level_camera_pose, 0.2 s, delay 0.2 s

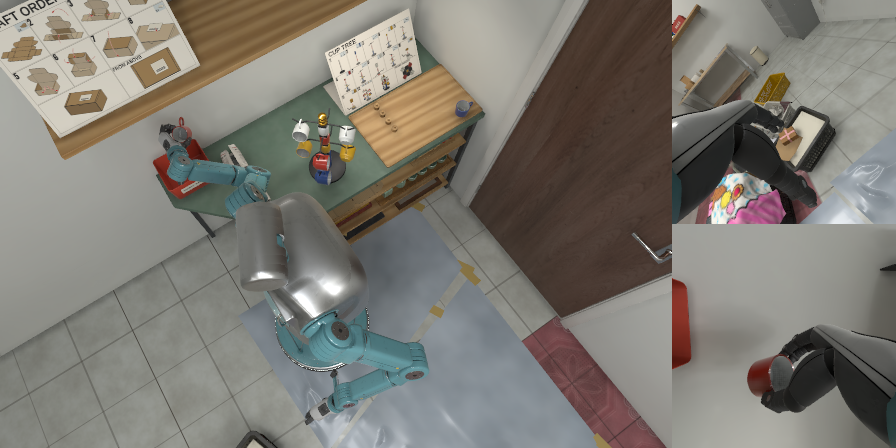R -609 1451 912, 20 60 77, -85 -29 45, 51, tips 16 13 124, 24 80 125, 6 78 125. L -113 1852 -11, 0 100 0, 84 0 54, 96, tips 15 12 123, 21 -106 124, 4 -106 125. Base. Camera 2586, -3 93 36, 100 3 0
R348863478520560577415471545051t500500500i500500500m500500500 L472963247500600500584500554096t500500500i500500500m500500500 B500500500

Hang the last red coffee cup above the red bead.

R367868494547556568430476568037t500517498i499491499m499492499
